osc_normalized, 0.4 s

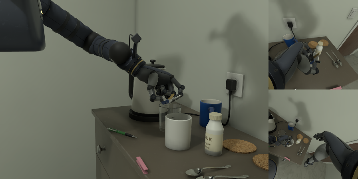R 385 -214 1461, 0 0 -100, 100 0 0, 96, tips 15 -12 123, 21 106 124, 4 106 125, -13 107 122, -28 104 102. L 469 -119 1095, 2 -66 -75, -100 -1 -2, 24, tips 16 -20 107, 17 -73 108, 6 -44 64, -10 -42 57, -22 -41 52. Camera 107 -774 1277, 35 92 -19, 93 -35 0

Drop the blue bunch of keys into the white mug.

[0.000, 0.000, 0.000, 0.000, 0.000, 0.000, -1.00, 0.000, 0.000, 0.000, 0.000, 0.000, 0.000, 0.000, 0.000, 0.000, 0.000, 0.000, 0.000, 0.000, 0.000, 0.000, 0.158, -0.015, -0.025, -0.327, 0.024, -0.017, 0.81, 0.000, 0.000, 0.000, 0.000, 0.000, 0.000, 0.000, 0.000, 0.000, 0.000, 0.000, 0.000, 0.000, 0.000, 0.000]
